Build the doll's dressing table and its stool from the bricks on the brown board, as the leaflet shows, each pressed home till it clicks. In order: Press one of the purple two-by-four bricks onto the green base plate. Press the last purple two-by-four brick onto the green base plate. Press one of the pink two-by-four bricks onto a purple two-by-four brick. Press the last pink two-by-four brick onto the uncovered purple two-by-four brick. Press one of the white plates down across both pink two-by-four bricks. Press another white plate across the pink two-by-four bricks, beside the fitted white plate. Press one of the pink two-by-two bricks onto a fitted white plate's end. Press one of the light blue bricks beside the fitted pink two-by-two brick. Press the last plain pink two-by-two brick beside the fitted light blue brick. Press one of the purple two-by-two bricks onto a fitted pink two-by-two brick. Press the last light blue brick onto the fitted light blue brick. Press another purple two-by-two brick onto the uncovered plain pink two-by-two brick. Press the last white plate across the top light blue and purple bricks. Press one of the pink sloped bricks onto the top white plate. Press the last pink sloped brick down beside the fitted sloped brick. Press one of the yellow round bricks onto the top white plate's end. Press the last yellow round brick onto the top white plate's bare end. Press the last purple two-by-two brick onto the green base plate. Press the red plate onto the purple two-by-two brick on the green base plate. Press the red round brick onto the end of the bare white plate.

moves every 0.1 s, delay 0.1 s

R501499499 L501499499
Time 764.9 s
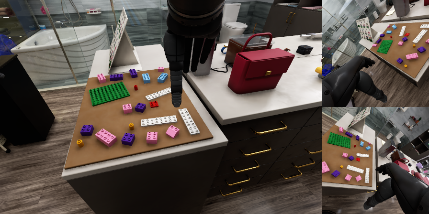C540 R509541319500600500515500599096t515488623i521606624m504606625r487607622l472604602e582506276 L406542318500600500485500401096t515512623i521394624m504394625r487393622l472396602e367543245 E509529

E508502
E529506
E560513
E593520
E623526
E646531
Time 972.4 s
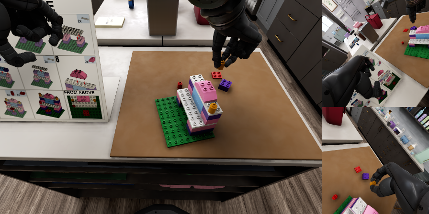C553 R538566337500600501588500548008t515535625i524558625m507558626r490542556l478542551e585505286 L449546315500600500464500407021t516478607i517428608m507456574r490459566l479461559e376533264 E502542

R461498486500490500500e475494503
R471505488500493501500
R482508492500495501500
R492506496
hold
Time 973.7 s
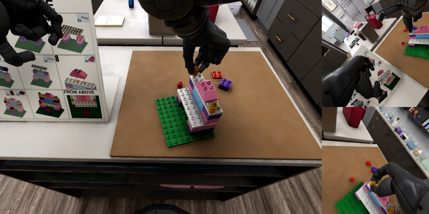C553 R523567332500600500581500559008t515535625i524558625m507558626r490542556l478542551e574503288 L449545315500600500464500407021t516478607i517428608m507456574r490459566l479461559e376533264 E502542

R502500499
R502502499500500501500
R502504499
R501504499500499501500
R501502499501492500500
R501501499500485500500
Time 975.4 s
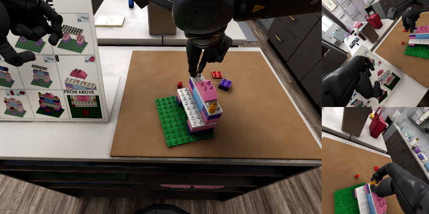C553 R523568332498600501550500586007t516536624i524558626m506558626r490543556l478542551e586506286 L449545315500600500464500407021t516478607i517428608m507456574r490459566l479461559e376533264 E502542

R501496498t499513496i499492497
hold
R501499498t499509497i499494498m500494497
R501501499
R501502499500504500500e495497500
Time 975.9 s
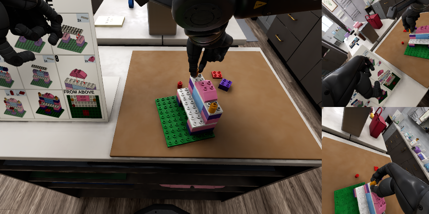C553 R523568331499600500550501586007t514535624i524557625m506558626r490543556l478542551e586505286 L449545315500600500464500407021t516478607i517428608m507456574r490459566l479461559e376533264 E502542

R501502499500511500500
R500501499500518500500
R500502499500521500500t501512496
R501503499500522500500t501513496m500493497
R501503500500521500500t501514496i499494498m500492497
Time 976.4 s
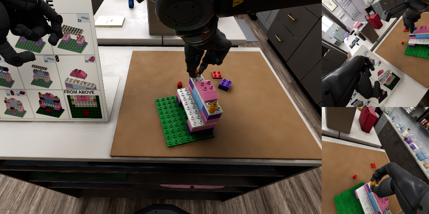C553 R523568332499600500568501573007t514535624i524557625m506558625r490543556l478542551e580504287 L449545315500600500464500407021t516478607i517428608m507456574r490459566l479461559e376533264 E502542

R501503500500517500500
R501503500500510500500
Rt502515495
hold
hold
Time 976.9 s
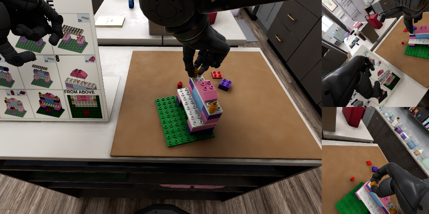C553 R523569332499600501581500558007t513535624i524556625m507558625r490543556l478542551e575504289 L449546315500600500464500407021t516478607i517428608m507456574r490459566l479461559e376533265 E502542

R501500500
R501497500
R501496500t504515495
R502497500
R502499499
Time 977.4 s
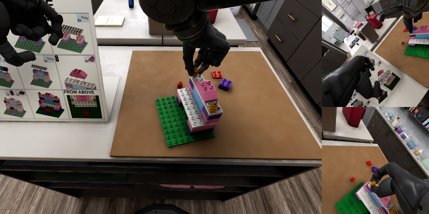C553 R523568332499600501581500558007t515535624i524557625m507558626r490543556l478542551e575503288 L449545315500600500464500407021t516478607i517428608m507456574r490459566l479461559e376533264 E502542

R501502498500498501500t502512497m499493497
R501502498500492500500t501510497i498495498m499494497
R501502499500485500500
R501502499500480500500
R501502499500479500500e517501495
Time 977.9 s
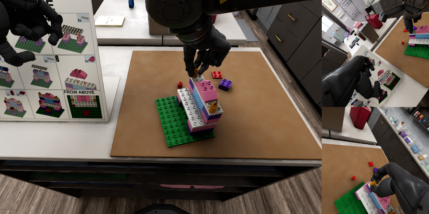C553 R523569332499600501573501568007t515535624i524557625m506558625r490543556l478542551e577504288 L449545315500600500464500407021t516478607i517428608m507456574r490459566l479461559e376533264 E502542

R501502499500479500500t501512496i499494498
R501502499500480500500t501513496m500494498
R501501499500487500500t501515495i499493497m500493497
hold
R501500499
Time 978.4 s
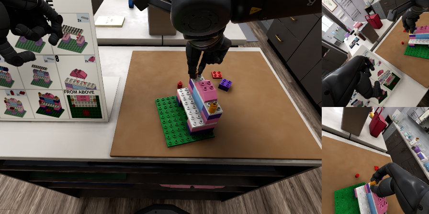C553 R523569332499600500550501586007t516535624i524557625m506557625r490543556l478542551e585505286 L449545315500600500464500407021t516478607i517428608m507456574r490459566l479461559e376533264 E502542

hold
hold
Rt500507498i499496499m500496499
R502499499t500499500i500499500m500499500
Ri500501500m500501500
R501498499t500499500i500502500m500502500
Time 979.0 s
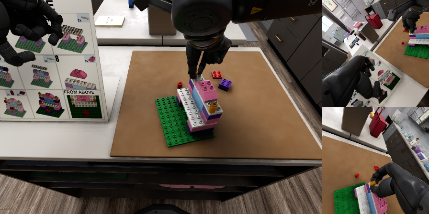C553 R523569332499600500551501586009t516534625i524557625m506558626r490543556l478542551e585505286 L449545315500600500464500407021t516478607i517428608m507456574r490459566l479461559e376533264 E502542

R501496499t500499500i500503500m500503500
R501493499t500498500i500503500m500503500 L502498499
R501490499t500492500i500508500m500508500r500500503l500499503 L508493501
R502486499r500499504 L517489503500501500500
R507478499t500495500r500498507l501498506 L534493508500502500500e519482522
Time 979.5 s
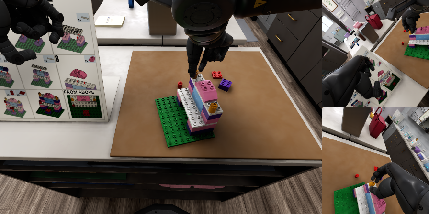C553 R523567332499600500550501586020t516528625i524564625m506564626r490543557l478541552e585505286 L450544316500600500464500407021t516478607i517428608m507456574r490459566l479461559e377533265 E502542

R516470499501499500500 L548503513500503500500
R529463498500498499500r500500504l500500503 L559511515500503500500
R541460497500496499500r500500502l500500502 L561515516500504500500
R549460497500496500500r500500502l500500502 L560515516500503500500
R550461496500496500500e539503470 L559515516500503500500e542491533
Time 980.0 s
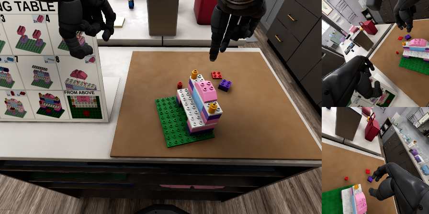C553 R534552332500600500548500588027t515525625i524567625m506568626r490541564l478540558e594502279 L474548323500600500459500409021t516478607i517428608m507456574r490459566l479461559e390526280 E502542

R551461496500496500500r500500502e536504470 L560515515501503500500e545491530
R551461496500496499500r500499501e531506471 L559515515501504500500e547493530
R551461497501496499500e528508474 L558515516501504499500e548498527
R550462497500496499500e524509477 L558516516500503499500
R548463498500496500500e520508480 L558515516500503499500
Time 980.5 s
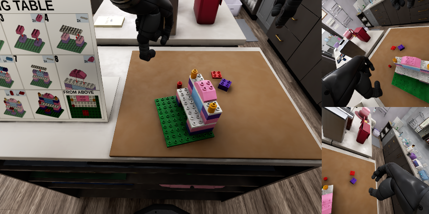C553 R559534331500600501542500591027t515525625i524567625m506568626r490540566l478539559e610505265 L502555331500600500454500411021t516478607i517428608m507456574r490459566l479461559e411522295 E502542

R545467497500496500500e517508483 L558515516501503500500
R535478497500497499500e513507487 L558515516501504500500
R524488498500498499500 L557515516501504499500
R511496499500499499500 L556516516500503499500
L555518516501503499500
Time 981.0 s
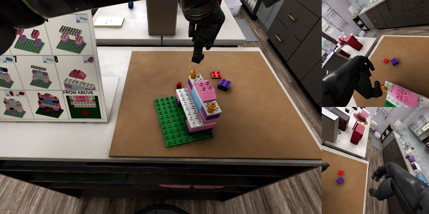C553 R576523330500600500537500593027t515525625i524567625m506568626r490540566l478539559e618508258 L530563339500600500449499414021t516478607i517428608m507456574r490459566l479461559e437524304 E502542

L553525515501503499500
L546533513501503499500e546520502
L532542509e532522502
L520547506
L508542503
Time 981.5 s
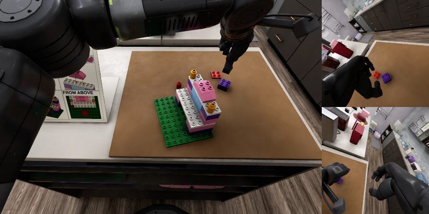C553 R576523330500600500537500593027t515525625i524567625m506568626r490540566l478539559e618509257 L551579346500600500446500416021t516478607i517428608m507456574r490459566l479461559e459532306 E502542

L502530501
L498515499
L498505499500501500500
hold
L499498500500500500500
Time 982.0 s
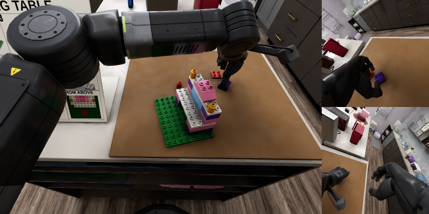C553 R576523330500600500537500593027t515525625i524567625m506568626r490540566l478539559e618509257 L553589346500600500445500416021t516478607i517428608m507456574r490459566l479461559e461539308 E502542

L499499499
hold
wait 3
R497498498 L497498499
R496498498
hold
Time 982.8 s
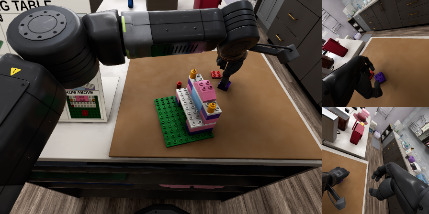C553 R576523330500600500537500593027t515525625i524567625m506568626r490540566l478539559e618509257 L553589346500600500446500416021t516478607i517428608m507456574r490459566l479461559e461539308 E502542

hold
hold
L499504500
L498510500
L498514500e499514502
L498512499t500499499i500501499e501517503
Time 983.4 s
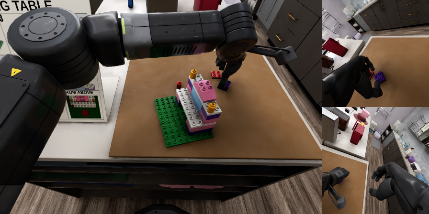C553 R576522330500600500537500593027t515525625i524567625m506568626r490540566l478539559e618508257 L552591347500600500446500416021t516478607i517428608m507456574r490459566l479461559e461540308 E502542

L499508499t500496499i500503499m500500499r500500499l500500499
L499505499t500499500i500501500m499500500r500501500l500500501
Lt500497499i500503499m500500499l500500499
Lt500501500i500500501m500500501r500500501l500500501
hold
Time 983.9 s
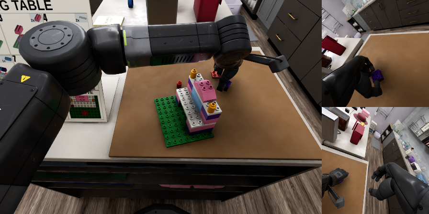C553 R576522330500600500537500593027t515525625i524567625m506568626r490540566l478539559e618508257 L552595347500600500446500416018t516476606i517430607m506456574r490460566l479461560e461545309 E502542

Lt501497501i501504501
Li501505500
Lt501496500i501506500
Lt500499499i500502499m500500499
Lt500495498i500506497m500500497r500500498l500499498
Lt500490496i501510495r500500497l501500497
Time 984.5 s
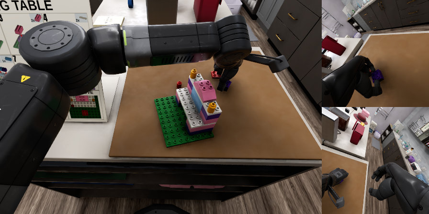C553 R576522330500600500537500593027t515525625i524567625m506568626r490540566l478539559e618508257 L552595347500600500446500416015t517475607i518433609m506456575r490460566l479461560e461545309 E502542

Lt501488496i502511495m500500497l501500497
Lt501487495i502512495m500500497r500500497l501500497
Lm500500497r500500497
Lm500500497r500500497l500500498
Lm500500497r500500497l500500498
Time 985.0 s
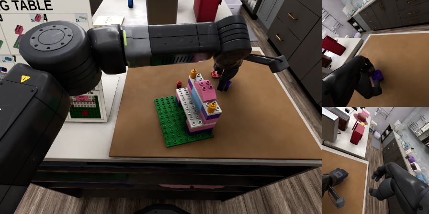C553 R576522330500600500537500593027t515525625i524567625m506568626r490540566l478539559e618508257 L552595347500600500446500416015t517475607i517433608m506456570r490460562l479461556e461545309 E502542

L499498499
L499489499m500500497r500499497l500499498
L499477499
L496461498500498500500m500500497l500499498
L491450496500495500500m500499498r499499498
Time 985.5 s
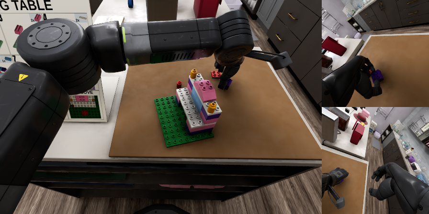C553 R576522330500600500537500593027t515525625i524567625m506568626r490540566l478539559e618508257 L552592346500600500445500416015t517475607i517433608m506456565r490459558l479460553e461543308 E502542

L482444491500489500500e492466494
L474448487500484500500e487465493
L464456481500478500500m500499499r500499499l500499499e481467493
L457465476500475500500e476470493
L452475470500474501500e475475493
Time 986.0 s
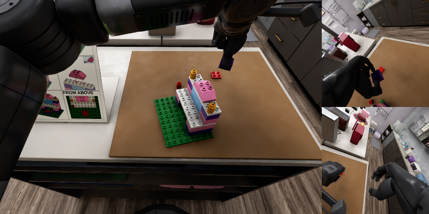C553 R576523330500600500537500593027t515525625i524567625m506568626r490540566l478539559e618508257 L543569342500600500463500407016t517475607i517433608m506455563r490458556l478459551e455529306 E502542

L451483467499475501500e475477492
L451491463499476501500
L452496461499478500500
L454507460500480500500e475479488
L457518463500482501500e478484490
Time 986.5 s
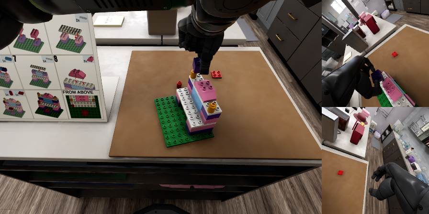C553 R576522330500600500537500593027t515525625i524567625m506568626r490540566l478539559e618508257 L521561326500600500502500400016t517475607i517433608m506454563r490458556l478458551e442519302 E502542

L466534471499486501500e486497497
L477548480498490501500e494514507
L488555490
L495553496
L498541498500500500500
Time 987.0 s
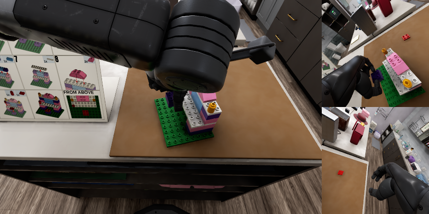C553 R576523330500600500537500593027t515525625i524567625m506568626r490540566l478539559e618509258 L508578315500600500523500403016t517475607i517433608m506454563r490458556l478458551e436519302 E502542

L499529498
L499515498
hold
hold
hold
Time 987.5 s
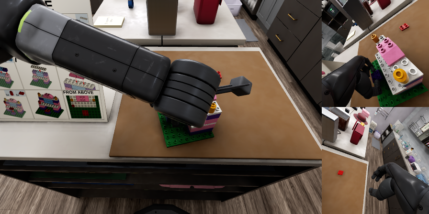C553 R576523330500600500537500593027t515525625i524567625m506568626r490540566l478539559e618508257 L507591314500600500523500403016t517475607i517433608m506454563r490458556l478458551e438526305 E502542

L499501499500500499500
L499503500
L498505500499500498500
L499505500t501485493i503514493r500499500
L499506499t501483492i503516492
L499507498
